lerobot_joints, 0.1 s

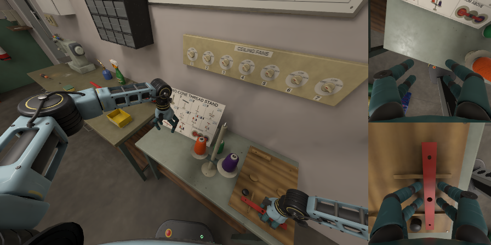R joints 63 83 -123 117 -131 42 84, 241 -369 19, -1 -1 -100, -86 51 0, 28, tips 19 -21 130, 19 22 130, -19 22 131, -19 -22 131. L joints 91 29 -100 79 -87 80 -50, 540 128 248, 0 0 -100, -17 -98 0, 59, tips 19 37 131, 19 -38 131, -19 -37 131, -19 37 131. Torso joints 758. Base. Camera 133 5 730, 68 6 -73, 8 -100 0
{"right_j1.pos": 63.1, "right_j2.pos": 83.5, "right_j3.pos": -123.3, "right_j4.pos": 117.0, "right_j5.pos": -131.2, "right_j6.pos": 42.1, "right_j7.pos": 84.0, "right_grip.pos": 25, "right_thumb_x.pos": 18.6, "right_thumb_y.pos": -21.4, "right_thumb_z.pos": 130.2, "right_index_x.pos": 18.6, "right_index_y.pos": 22.5, "right_index_z.pos": 130.5, "right_middle_x.pos": -18.6, "right_middle_y.pos": 21.5, "right_middle_z.pos": 130.6, "right_ring_x.pos": -18.6, "right_ring_y.pos": -21.7, "right_ring_z.pos": 130.8, "left_j1.pos": 91.1, "left_j2.pos": 28.5, "left_j3.pos": -100.5, "left_j4.pos": 79.1, "left_j5.pos": -87.0, "left_j6.pos": 80.2, "left_j7.pos": -49.7, "left_grip.pos": 53, "left_thumb_x.pos": 18.7, "left_thumb_y.pos": 37.4, "left_thumb_z.pos": 131.1, "left_index_x.pos": 18.6, "left_index_y.pos": -37.6, "left_index_z.pos": 131.0, "left_middle_x.pos": -18.6, "left_middle_y.pos": -36.6, "left_middle_z.pos": 130.9, "left_ring_x.pos": -18.6, "left_ring_y.pos": 36.6, "left_ring_z.pos": 131.3, "t1.pos": 758.3, "forward.pos": 0.0, "left.pos": 0.0, "turn_left.pos": 0.0}

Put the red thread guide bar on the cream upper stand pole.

{"right_j1.pos": 63.0, "right_j2.pos": 82.8, "right_j3.pos": -123.1, "right_j4.pos": 116.9, "right_j5.pos": -131.4, "right_j6.pos": 42.3, "right_j7.pos": 84.8, "right_grip.pos": 26, "right_thumb_x.pos": 18.6, "right_thumb_y.pos": -22.4, "right_thumb_z.pos": 130.2, "right_index_x.pos": 18.6, "right_index_y.pos": 22.3, "right_index_z.pos": 130.7, "right_middle_x.pos": -18.6, "right_middle_y.pos": 22.4, "right_middle_z.pos": 130.6, "right_ring_x.pos": -18.6, "right_ring_y.pos": -22.6, "right_ring_z.pos": 130.8, "left_j1.pos": 91.1, "left_j2.pos": 28.5, "left_j3.pos": -100.5, "left_j4.pos": 79.1, "left_j5.pos": -87.1, "left_j6.pos": 80.2, "left_j7.pos": -49.7, "left_grip.pos": 52, "left_thumb_x.pos": 18.7, "left_thumb_y.pos": 37.2, "left_thumb_z.pos": 131.1, "left_index_x.pos": 18.6, "left_index_y.pos": -37.2, "left_index_z.pos": 131.0, "left_middle_x.pos": -18.6, "left_middle_y.pos": -36.4, "left_middle_z.pos": 131.4, "left_ring_x.pos": -18.6, "left_ring_y.pos": 36.8, "left_ring_z.pos": 131.3, "t1.pos": 758.4, "forward.pos": -0.3, "left.pos": -0.1, "turn_left.pos": 0.0}
